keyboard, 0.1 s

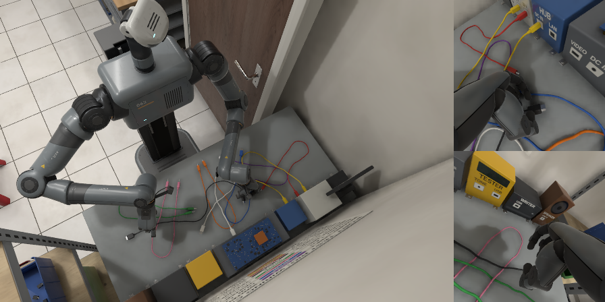R -213 1248 154, -9 100 -2, 1 -2 -100, 16, tips 17 24 108, 26 69 109, 6 44 75, -13 40 67. L 177 1330 290, -28 89 -36, -83 -42 -38, 11, tips 17 -27 107, 26 -65 109, 6 -44 75, -13 -40 67. Base. Camera 1342, 7 93 36, 100 -7 0

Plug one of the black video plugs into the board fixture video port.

L> x1
